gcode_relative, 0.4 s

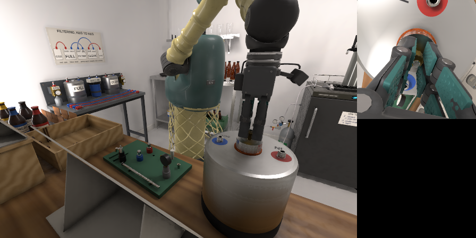R 858 -248 1047, 1 0 -100, 68 -73 1, 13. Camera 1137 -520 1219, -88 28 -38, 31 95 -1

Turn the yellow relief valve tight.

G91 G1 X-0.2 Y-1.3 Z0.0 A0.0 B0.1 C-0.2 S22.8
